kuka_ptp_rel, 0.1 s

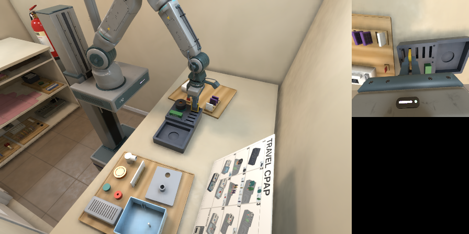R joints -18 36 -16 108 16 38 -8, 546 50 115, -1 0 -100, 1 -100 0, 6. Torso joints 536. Base. Camera 749 -572 679, -32 63 -71, 90 43 -2

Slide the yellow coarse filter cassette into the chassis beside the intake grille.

PTP_REL {A1 -0.02, A2 0.12, A3 0.00, A4 -0.15, A5 0.00, A6 0.07, A7 0.05}
GRIP(7.1)
